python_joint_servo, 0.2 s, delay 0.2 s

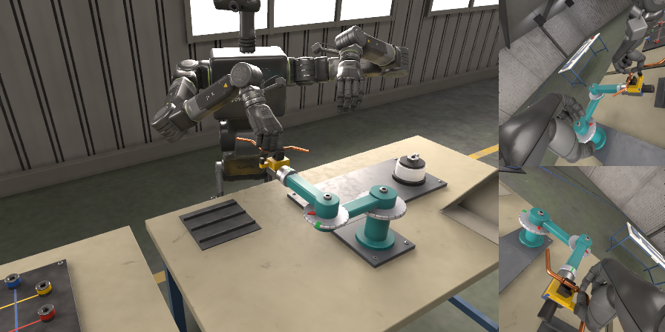R joints 78 12 -52 91 49 -96 36, 534 6 256, 0 -1 -100, 92 40 0, 0, tips 18 37 106, 19 53 108, 7 45 63, -10 43 56, -22 42 51. L joints 113 70 -80 125 80 -71 44, 433 234 347, 25 -7 -97, -93 27 -26, 48, tips 15 -15 124, 21 -78 125, 4 -78 126, -13 -79 122, -27 -81 109. Torso joints 316. Base. Camera 1459 -149 731, -87 9 -48, 11 99 -1
right.servo_j([1.367, 0.216, -0.905, 1.586, 0.854, -1.683, 0.632])
right.gripper.move(0.000)
right.move_thumb(0.018, 0.037, 0.106)
right.move_index(0.019, 0.053, 0.108)
right.move_middle(0.007, 0.045, 0.063)
right.move_ring(-0.010, 0.043, 0.056)
right.move_little(-0.022, 0.042, 0.051)
left.servo_j([1.976, 1.225, -1.390, 2.188, 1.391, -1.244, 0.761])
left.gripper.move(0.048)
left.move_thumb(0.015, -0.015, 0.124)
left.move_index(0.021, -0.078, 0.125)
left.move_middle(0.004, -0.078, 0.126)
left.move_ring(-0.013, -0.079, 0.122)
left.move_little(-0.027, -0.081, 0.109)
torso.move(0.316)
base.move(0.000, 0.000, 0.000)

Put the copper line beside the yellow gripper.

right.servo_j([1.326, 0.243, -0.861, 1.606, 0.879, -1.633, 0.629])
right.move_thumb(0.021, 0.055, 0.095)
right.move_index(0.024, 0.034, 0.092)
right.move_middle(0.006, 0.044, 0.063)
right.move_ring(-0.010, 0.044, 0.055)
left.move_thumb(0.015, -0.016, 0.124)
